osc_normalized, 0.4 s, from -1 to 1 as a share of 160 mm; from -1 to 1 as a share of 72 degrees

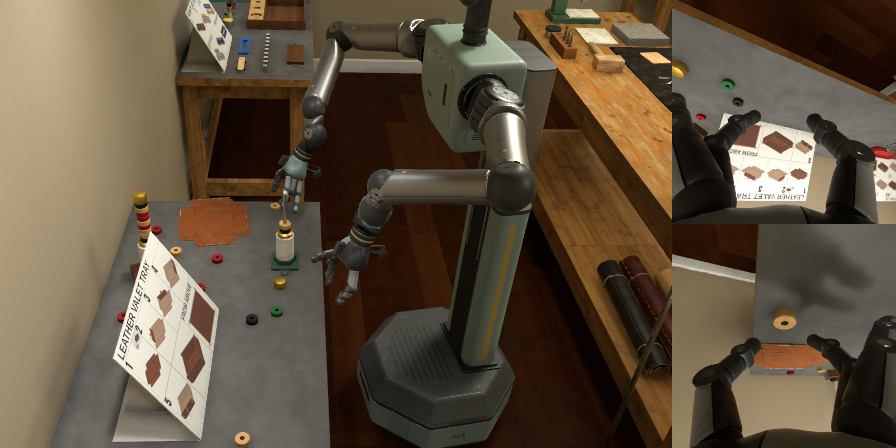R 541 -233 55, 51 8 -86, -16 99 -1, 54, tips 0 -37 145, 23 99 132, 0 35 146, -23 101 131. L 493 392 182, 39 7 -92, -16 99 1, 53, tips 0 36 145, 23 -102 129, 0 -35 147, -23 -102 129. Base. Camera 799 1617 1291, -19 -79 -59, -98 21 4

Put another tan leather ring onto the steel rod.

[0.007, 0.008, -0.030, 0.000, 0.000, 0.000, 0.21, 0.000, 0.021, 0.000, 0.000, 0.000, 0.000, 0.000, -0.019, 0.000, 0.000, 0.000, 0.000, 0.003, -0.001, 0.000, 0.000, 0.000, 0.000, 0.15, 0.000, 0.000, 0.000, 0.000, 0.000, 0.000, 0.000, 0.000, 0.000, 0.000, 0.000, 0.000, 0.000, 0.000, 0.000]
